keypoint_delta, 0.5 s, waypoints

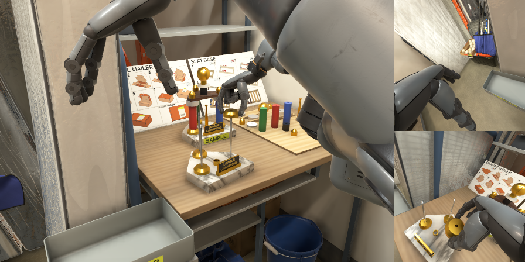R 100 311 925, -16 94 -30, -82 4 56, 31, tips 17 12 124, 26 73 125, 6 45 64, -14 42 56. L -98 101 412, 1 100 1, 100 -1 6, 96, tips 17 13 122, 29 -106 123, 6 -107 125, -18 -107 121. Base. Camera 509, -1 38 93, 100 3 0

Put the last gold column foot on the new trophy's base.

R500587500487501508512500491t502517498i499485496m500500500r500500500 L500500500
